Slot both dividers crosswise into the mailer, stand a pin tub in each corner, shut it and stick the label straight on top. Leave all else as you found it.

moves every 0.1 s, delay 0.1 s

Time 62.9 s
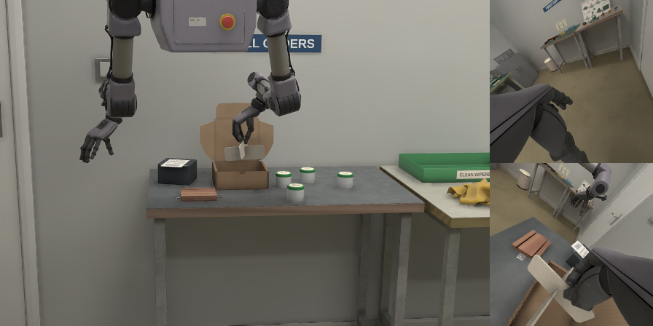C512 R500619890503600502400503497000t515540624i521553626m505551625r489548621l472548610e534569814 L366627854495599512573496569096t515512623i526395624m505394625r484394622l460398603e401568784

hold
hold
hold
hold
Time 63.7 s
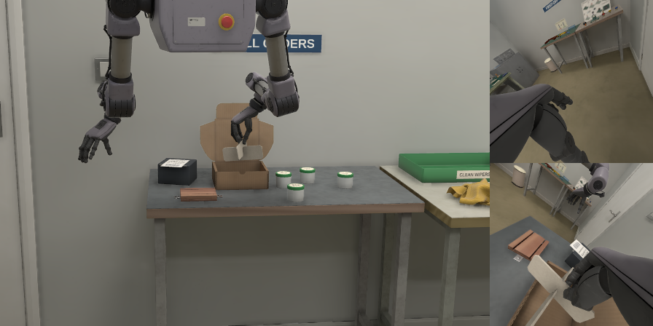C512 R498619890504600501400504503000t515540624i521553626m505551625r489548621l472548610e533569813 L365627853495599512573495569096t515512623i526395624m505394625r484394622l460398603e401568784

R497503503500514498500
R498503503500513498500
R499502503501514499500t503529486i498478489
R499502504501517499500
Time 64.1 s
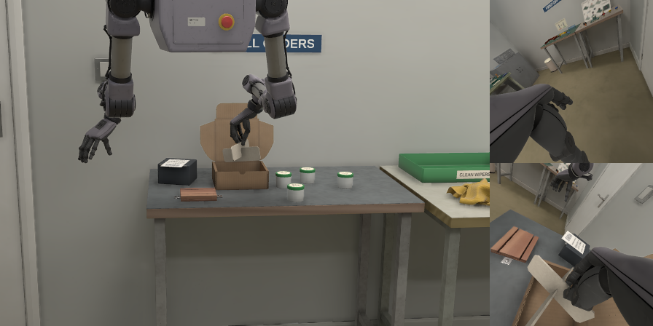C512 R497620892507600499403507524000t515540624i521553626m505551625r489548621l472548610e530571810 L365627853495599512573496569096t515512623i526395624m505394625r484394622l460398603e401568784

R500503505502521499500
R501503507503524499500
R503503507503526499500
R504503508504527500500
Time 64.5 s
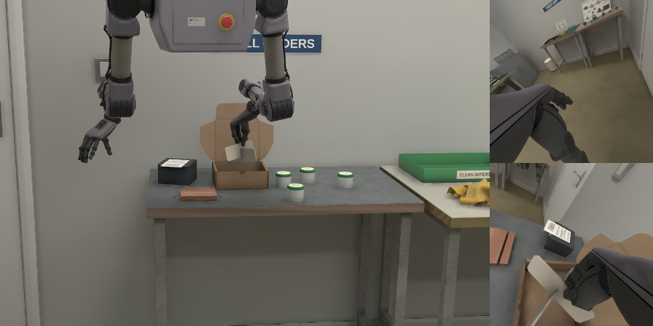C512 R498622894508600500416507554000t515540624i521553626m505551625r489548621l472548610e528572805 L365627853495599512573496569096t515512623i526395624m505394625r484394622l460398603e401568784

R505503509505527502500
R505502509506526503500
R505502509506523504500
R503502508506520504500
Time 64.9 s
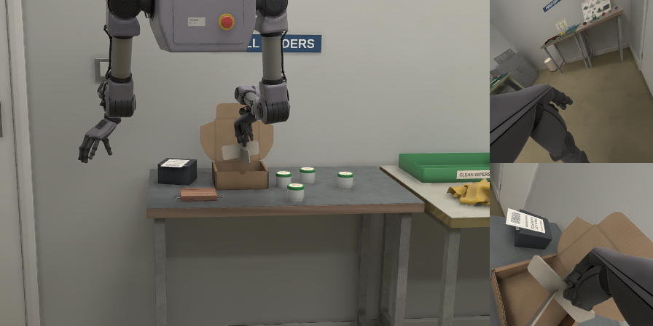C512 R500623898505600504445500583000t515540624i521553626m505551625r489548621l472548610e524574798 L365627853495599512573495569096t515512623i526395624m505394625r484394622l460398603e401568784

R502502507505516504500
R500502505504512504500
R501501504503508503500
R500500502502505502500
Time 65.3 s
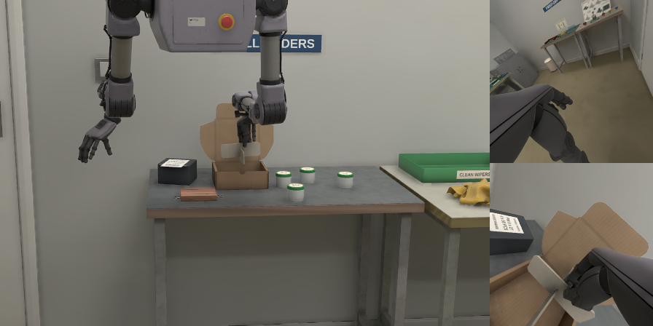C512 R500623901500600510465491593000t515540624i521553626m505551625r489548621l472548610e521574795 L365627853495599512573496569096t515512623i526395624m505394625r484394622l460398603e401568784

R500500501501503501500
hold
hold
hold
R499506499499500501500
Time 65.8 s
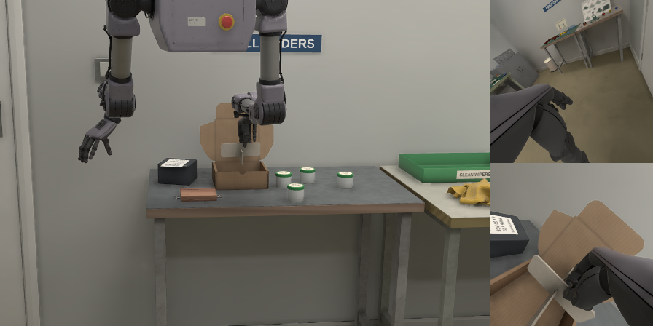C512 R501623902499599511468489594000t515540624i521553626m505551625r489548621l472548610e521575794 L365627853495599512573495569096t515512623i526395624m505394625r484394622l460398603e401568784

R499513499
R499522499499500501500
R499529500
R500532500
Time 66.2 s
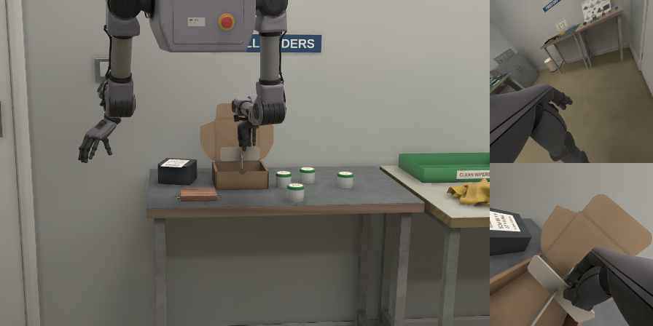C512 R500629901498600510469490594000t515540624i521553626m505551625r489548621l472548610e521574795 L365627853495599512573496569096t515512623i526395624m505394625r484394622l460398603e401568784

R500532499
R500528499
R500522500
R500517501
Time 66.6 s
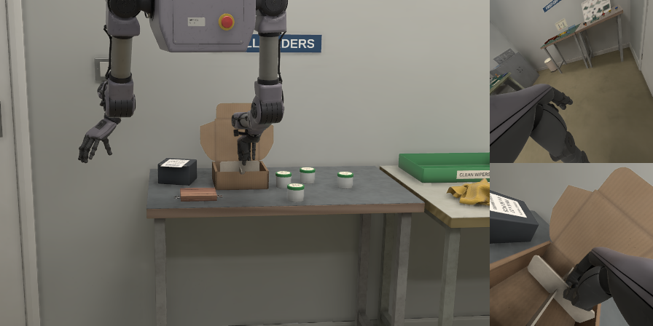C512 R500643901498600510468490594000t515540624i521553626m505551625r489548621l472548610e519574798 L365627853495599512573496569096t515512623i526395624m505394625r484394622l460398603e401568784

R500514500
R500513499
R500511499
R500507499
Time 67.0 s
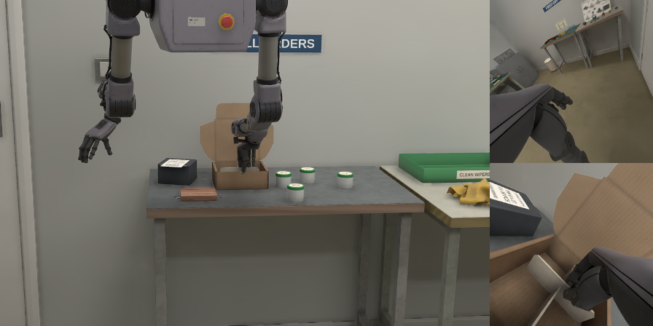C512 R500649902498599510469490594000t515540624i521553626m505551625r489548621l472548610e518574800 L365627853495599512573495569096t515512623i526395624m505394625r484394622l460398603e401568784

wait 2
Rt502523490i499483492m500497499r500495497
Rt500508498i500494498m500499500r500498499
Rt500499500i500501500m500501500r500501500
Rl500501500
Ri500501500m500501500r500501500l500502500
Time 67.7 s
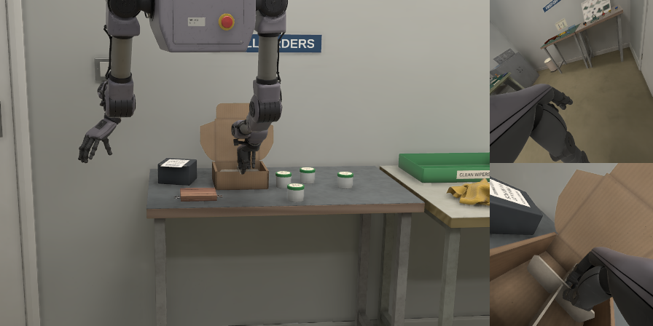C512 R500650902498599510469490594000t515538624i521554626m505552625r489548621l472548610e518574800 L365627853495599512573495569096t515512623i526395624m505394625r484394622l460398603e401568784

Rt500500499i500501500m500501500r500501500
Rt500497500i500503500m500503500r500503500l499504500
Rt500493500i501509499m500508500r499509500l498508500
Rt499489500i501513499m500511500r499514501l497512501
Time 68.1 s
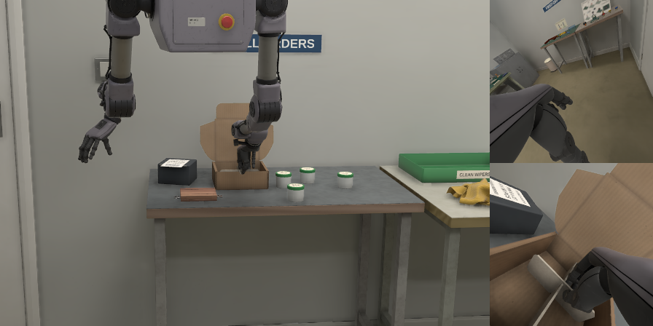C512 R500651901498599510469490594004t515536624i521556626m505554625r489551621l471551610e518574800 L365627853495599512573495569096t515512623i526395624m505394625r484394622l460398603e401568784

Rm500511500r499510500l497514500
Rt500495500i500505500r499509500l498509500
Rl499505499
Rl499503500
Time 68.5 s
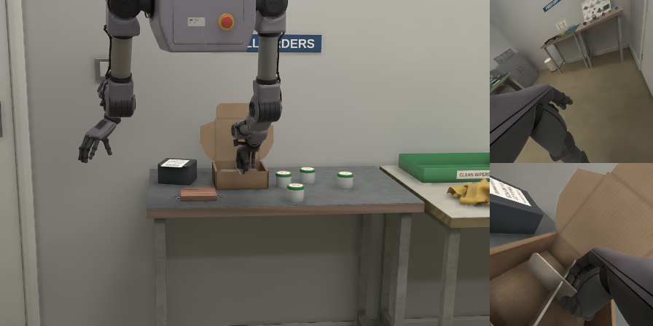C512 R500651901498600510469490594025t515527624i522567625m505565625r488563622l468565610e518574800 L365626853495599512573495569096t515512623i526395624m505394625r484394622l460398603e401568784

R501499500r500502500
R501498500l500501500
R500496500
R500493500
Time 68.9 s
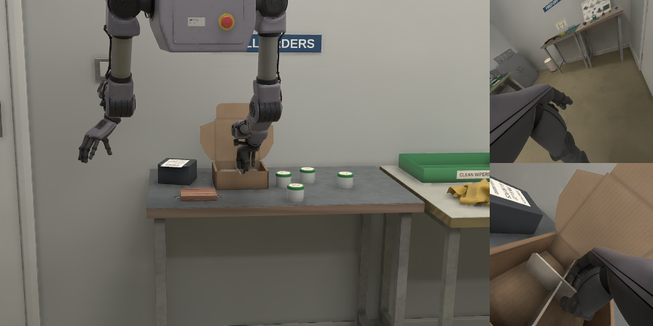C512 R500650901498599510469490594025t515527624i522567625m505566625r487567622l468567610e518574800 L365627853495599512573495569096t515512623i526395624m505394625r484394622l460398603e401568784

R500488500
R500482500
R500483500
R500489500
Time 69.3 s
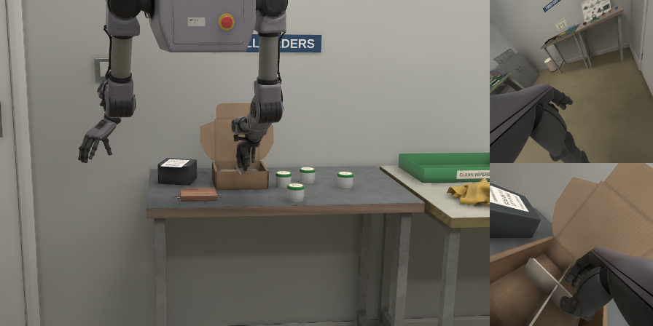C512 R500645901498599510469490594025t515527624i522567625m505566625r487567622l468567609e519574798 L365627853495599512573495569096t515512623i526395624m505394625r484394622l460398603e401568784

R500495500
hold
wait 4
R499500501
hold
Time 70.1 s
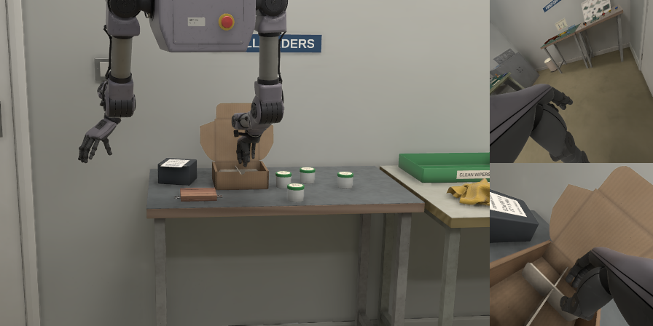C512 R500642901498600510469490594025t515527624i522567625m505566625r487567622l468567609e519574797 L365626853495599512573496569096t515512623i526395624m505394625r484394622l460398603e401568784

hold
hold
R497500501502500501500
R493501503505500502500
